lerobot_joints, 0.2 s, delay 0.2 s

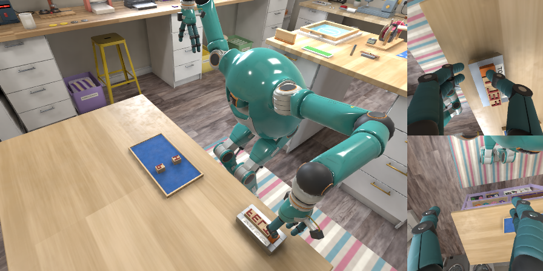R joints 49 144 28 109 -25 103 138, 291 -231 302, 0 0 -100, 0 100 0, 126, tips 0 -75 146, 12 74 147, -12 74 147. L joints 116 117 -85 90 -74 88 -13, 435 574 58, 3 -1 -100, 97 -22 3, 39, tips 0 29 145, 12 -28 147, -12 -27 147. Torso joints 300. Base. Camera 807 711 686, -41 -63 -66, -85 53 3
{"right_j1.pos": 49.4, "right_j2.pos": 144.4, "right_j3.pos": 27.8, "right_j4.pos": 109.3, "right_j5.pos": -24.6, "right_j6.pos": 102.9, "right_j7.pos": 137.8, "right_grip.pos": 100, "right_thumb_x.pos": 0.0, "right_thumb_y.pos": -74.9, "right_thumb_z.pos": 145.6, "right_index_x.pos": 11.5, "right_index_y.pos": 73.6, "right_index_z.pos": 146.7, "right_middle_x.pos": -11.5, "right_middle_y.pos": 73.6, "right_middle_z.pos": 146.7, "left_j1.pos": 115.7, "left_j2.pos": 116.6, "left_j3.pos": -84.5, "left_j4.pos": 89.8, "left_j5.pos": -74.0, "left_j6.pos": 88.2, "left_j7.pos": -13.3, "left_grip.pos": 31, "left_thumb_x.pos": 0.0, "left_thumb_y.pos": 28.5, "left_thumb_z.pos": 145.3, "left_index_x.pos": 11.5, "left_index_y.pos": -27.7, "left_index_z.pos": 146.8, "left_middle_x.pos": -11.5, "left_middle_y.pos": -27.2, "left_middle_z.pos": 147.1, "t1.pos": 299.5, "forward.pos": 0.0, "left.pos": 0.0, "turn_left.pos": 0.0}

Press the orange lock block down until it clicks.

{"right_j1.pos": 49.5, "right_j2.pos": 144.3, "right_j3.pos": 27.8, "right_j4.pos": 109.3, "right_j5.pos": -24.6, "right_j6.pos": 103.0, "right_j7.pos": 137.9, "right_grip.pos": 100, "right_thumb_x.pos": 0.0, "right_thumb_y.pos": -74.9, "right_thumb_z.pos": 145.6, "right_index_x.pos": 11.5, "right_index_y.pos": 73.6, "right_index_z.pos": 146.8, "right_middle_x.pos": -11.5, "right_middle_y.pos": 73.6, "right_middle_z.pos": 146.8, "left_j1.pos": 116.4, "left_j2.pos": 116.0, "left_j3.pos": -81.9, "left_j4.pos": 88.3, "left_j5.pos": -74.3, "left_j6.pos": 92.9, "left_j7.pos": -13.3, "left_grip.pos": 52, "left_thumb_x.pos": 0.0, "left_thumb_y.pos": 45.5, "left_thumb_z.pos": 145.1, "left_index_x.pos": 11.5, "left_index_y.pos": -37.7, "left_index_z.pos": 146.8, "left_middle_x.pos": -11.5, "left_middle_y.pos": -38.2, "left_middle_z.pos": 147.1, "t1.pos": 299.4, "forward.pos": -0.1, "left.pos": 0.1, "turn_left.pos": 0.0}
